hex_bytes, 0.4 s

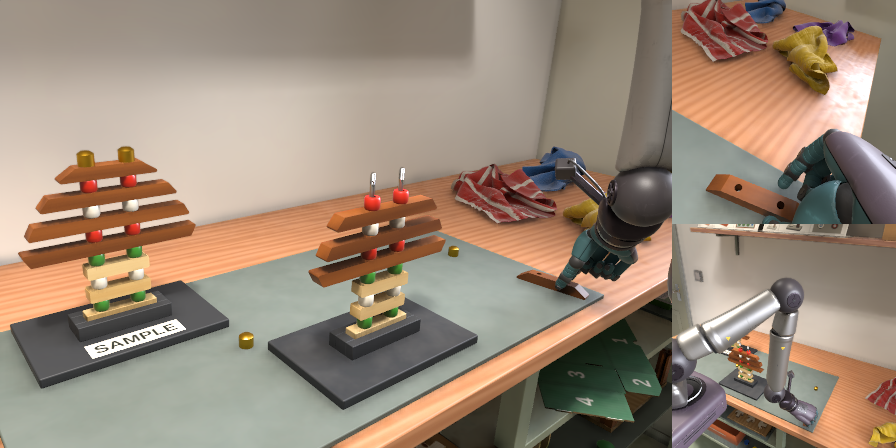R 382 362 810, -32 91 28, 66 0 75, 16, tips 15 25 124, 15 69 126, 7 43 74, -10 41 66, -21 39 59. Base. Camera 394, 1 33 94, 100 -4 0

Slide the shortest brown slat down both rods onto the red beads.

7E680182B800800800D6F800800800800800800800800800800800800800800800800800800
